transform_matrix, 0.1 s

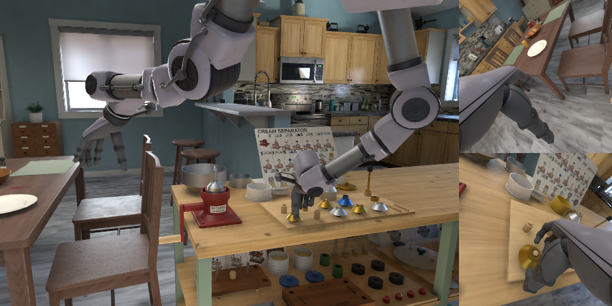R 232 -433 836, 6 3 -100, 25 -97 -1, 35, tips 15 12 113, 24 81 114, 5 44 74, -11 40 66, -27 37 59. L 641 -27 1046, 0 0 -100, -100 0 0, 96, tips 15 12 123, 26 -105 124, 5 -106 125, -16 -106 122, -40 -102 103. Base. Camera -34 564 1241, 45 -87 -19, -89 -46 0
right matrix: 0.968 0.246 0.058 0.232 0.245 -0.969 0.027 -0.433 0.063 -0.012 -0.998 0.836; gripper: 0.035; thumb: 0.015 0.012 0.113; index: 0.024 0.081 0.114; middle: 0.005 0.044 0.074; ring: -0.011 0.040 0.066; little: -0.027 0.037 0.059
left matrix: 0.000 -1.000 0.000 0.641 -1.000 0.000 0.000 -0.027 0.000 0.000 -1.000 1.046; gripper: 0.096; thumb: 0.015 0.012 0.123; index: 0.026 -0.105 0.124; middle: 0.005 -0.106 0.125; ring: -0.016 -0.106 0.122; little: -0.040 -0.102 0.103
base: 0.000 0.000 0.000

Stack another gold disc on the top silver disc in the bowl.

right matrix: 0.967 0.246 0.060 0.232 0.245 -0.969 0.027 -0.433 0.065 -0.011 -0.998 0.826; gripper: 0.034; thumb: 0.015 0.014 0.111; index: 0.024 0.079 0.112
left matrix: 0.001 -1.000 0.000 0.641 -1.000 -0.001 0.000 -0.027 0.000 0.000 -1.000 1.046
